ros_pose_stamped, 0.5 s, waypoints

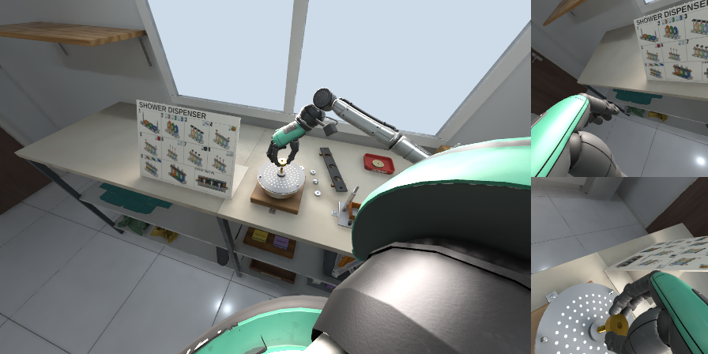R 430 -335 158, 0 -1 -100, 41 91 0, 20, tips 14 28 124, 23 61 125, 5 65 125, -10 43 56, -22 42 51. L 381 196 391, 0 0 -100, -100 0 0, 96, tips 15 12 123, 21 -106 124, 4 -106 125, -13 -107 122, -28 -104 102. Base. Head -32 45. Camera 83 -43 554, 58 -37 -73, -53 -85 2
right_pose: {position: {x: 0.4298, y: -0.3346, z: 0.1575}, orientation: {x: 0.207, y: 0.978, z: -0.003, w: 0.001}}
right_gripper: {position: 0.0200}
right_thumb: {thumb_x: 0.0144, thumb_y: 0.0280, thumb_z: 0.1240}
right_index: {index_x: 0.0232, index_y: 0.0606, index_z: 0.1248}
right_middle: {middle_x: 0.0055, middle_y: 0.0654, middle_z: 0.1250}
right_ring: {ring_x: -0.0099, ring_y: 0.0428, ring_z: 0.0558}
right_little: {little_x: -0.0218, little_y: 0.0418, little_z: 0.0509}
left_pose: {position: {x: 0.3805, y: 0.1962, z: 0.3911}, orientation: {x: -0.707, y: 0.707, z: 0.000, w: 0.000}}
left_gripper: {position: 0.0960}
left_thumb: {thumb_x: 0.0151, thumb_y: 0.0120, thumb_z: 0.1231}
left_index: {index_x: 0.0211, index_y: -0.1057, index_z: 0.1242}
left_middle: {middle_x: 0.0040, middle_y: -0.1062, middle_z: 0.1253}
left_ring: {ring_x: -0.0125, ring_y: -0.1069, ring_z: 0.1216}
left_little: {little_x: -0.0281, little_y: -0.1044, little_z: 0.1022}
base: {forward: 0.0000, left: 0.0000, turn_left: 0.000}
head: {pan: -0.557, tilt: 0.785}

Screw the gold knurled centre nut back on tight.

right_pose: {position: {x: 0.4298, y: -0.3346, z: 0.1495}, orientation: {x: 0.011, y: 1.000, z: -0.005, w: 0.000}}
right_gripper: {position: 0.0052}
right_thumb: {thumb_x: 0.0147, thumb_y: 0.0463, thumb_z: 0.1187}
right_index: {index_x: 0.0227, index_y: 0.0547, index_z: 0.1225}
right_middle: {middle_x: 0.0058, middle_y: 0.0558, middle_z: 0.1214}
right_ring: {ring_x: -0.0104, ring_y: 0.0414, ring_z: 0.0564}
right_little: {little_x: -0.0214, little_y: 0.0417, little_z: 0.0510}
left_pose: {position: {x: 0.3802, y: 0.1963, z: 0.3913}, orientation: {x: -0.707, y: 0.707, z: 0.001, w: 0.000}}
base: {forward: -0.0005, left: -0.0003, turn_left: 0.001}
